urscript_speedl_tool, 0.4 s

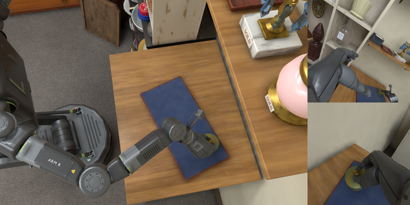R 234 953 214, 46 82 34, 58 0 -81, 4, tips 16 34 124, 15 60 125, 7 45 63, -10 43 56, -22 42 50. L -264 493 677, 69 36 -63, -69 6 -72, 96, tips 15 12 123, 21 -106 124, 4 -106 125, -13 -107 122, -28 -104 102. Camera 1041, 1 93 37, 100 -1 0

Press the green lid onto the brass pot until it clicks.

speedl(in_tool([-0.028, -0.002, 0.034, -0.01, 0.00, 0.00]), a=5) # right
rq_move(255) # right
set_thumb([-0.003, 0.000, 0.000]) # right
set_index([0.000, 0.000, 0.000]) # right
set_middle([0.000, 0.000, 0.000]) # right
set_ring([0.000, 0.000, 0.000]) # right
set_little([0.000, 0.000, 0.000]) # right
speedl(in_tool([-0.001, 0.002, -0.005, 0.00, 0.00, 0.00]), a=5) # left
rq_move(0) # left
set_thumb([0.000, 0.000, 0.000]) # left
set_index([0.000, 0.000, 0.000]) # left
set_middle([0.000, 0.000, 0.000]) # left
set_ring([0.000, 0.000, 0.000]) # left
set_little([0.000, 0.000, 0.000]) # left
